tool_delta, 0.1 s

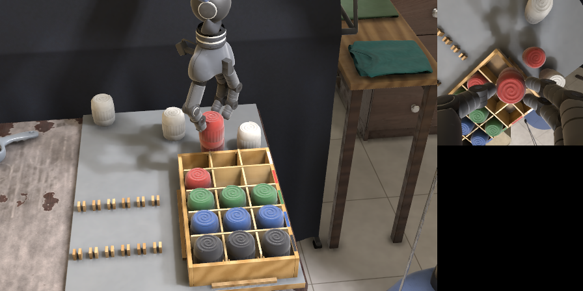R -21 786 1118, -1 100 0, 63 1 78, 45, tips 0 -34 176, 15 34 178, -15 33 177. Camera 972, 0 61 79, 100 1 0

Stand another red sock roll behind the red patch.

R456478501500500500485t500503500i500497499m500499500
